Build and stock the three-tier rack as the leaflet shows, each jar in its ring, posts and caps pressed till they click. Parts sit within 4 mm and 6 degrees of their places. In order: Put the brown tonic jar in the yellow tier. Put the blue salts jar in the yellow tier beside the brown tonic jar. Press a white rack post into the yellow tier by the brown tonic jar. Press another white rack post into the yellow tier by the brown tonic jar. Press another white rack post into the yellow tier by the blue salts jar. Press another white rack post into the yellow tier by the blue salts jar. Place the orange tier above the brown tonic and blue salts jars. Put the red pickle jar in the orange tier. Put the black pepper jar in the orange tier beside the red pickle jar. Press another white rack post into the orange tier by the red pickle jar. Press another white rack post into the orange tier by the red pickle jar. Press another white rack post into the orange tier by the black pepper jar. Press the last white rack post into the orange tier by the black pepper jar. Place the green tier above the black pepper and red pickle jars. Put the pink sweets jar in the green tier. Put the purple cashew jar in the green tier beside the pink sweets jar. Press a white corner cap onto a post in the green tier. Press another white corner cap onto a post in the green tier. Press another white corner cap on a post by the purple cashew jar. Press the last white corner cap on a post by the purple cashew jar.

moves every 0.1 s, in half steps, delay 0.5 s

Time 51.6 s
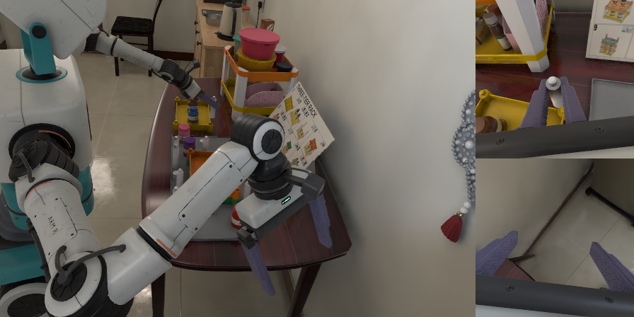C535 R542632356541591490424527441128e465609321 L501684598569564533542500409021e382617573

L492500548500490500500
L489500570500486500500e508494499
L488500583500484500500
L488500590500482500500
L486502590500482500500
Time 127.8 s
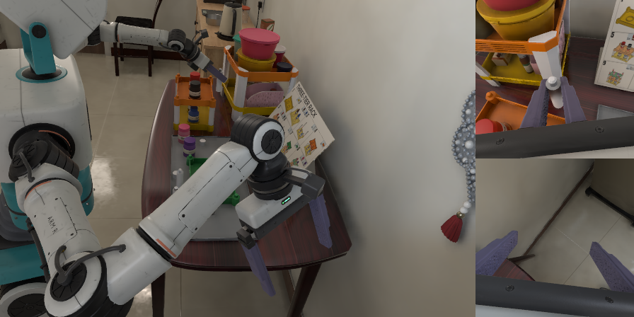C535 R542632355541591490424527441128e465609321 L505657606567564539550500413021e385612572

L479502587500486500500
L477500589500484500500
L476498592500482500500
L476500592500482500500
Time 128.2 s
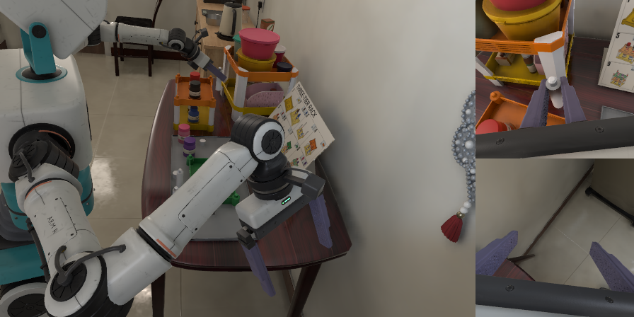C535 R542632355541591490424527441128e465609321 L503657612565564541553500415021e385612572

L477502587500482500500
L480504578502484499500
L486506556502490499500
L493508532
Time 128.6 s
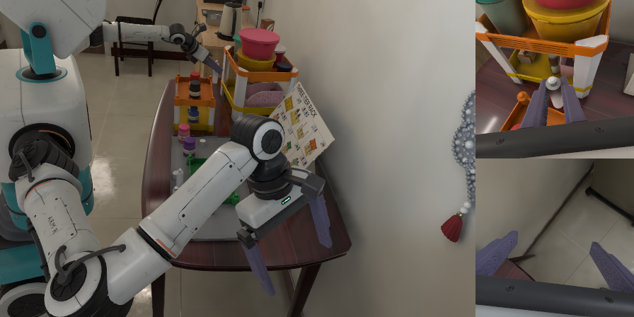C535 R542632355541591490424527441128e465609321 L499657632560564548562500422021e388613572

L497506514
hold
hold
hold
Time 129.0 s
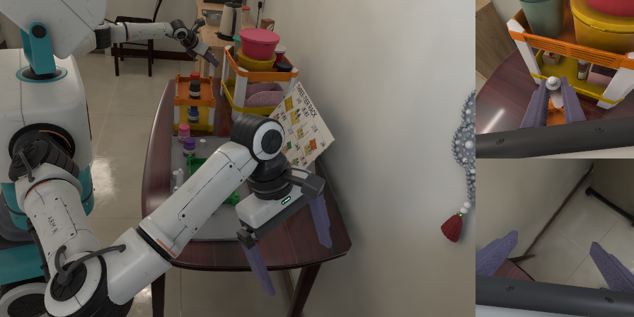C535 R542632356541591489424527441128e465609321 L494658648555564553570499429021e395614570

hold
hold
L500502500
L500506500
L500510500
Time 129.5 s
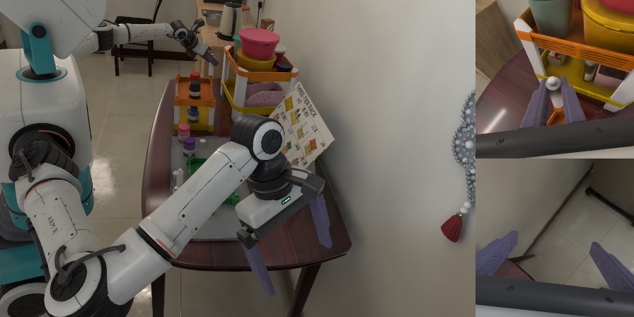C535 R542632355541591489424527441128e465609321 L494659650555564554571500429021e396615570

L500512500501500502500
L500512500
L502510499
L500510500
L500512500
L500512500
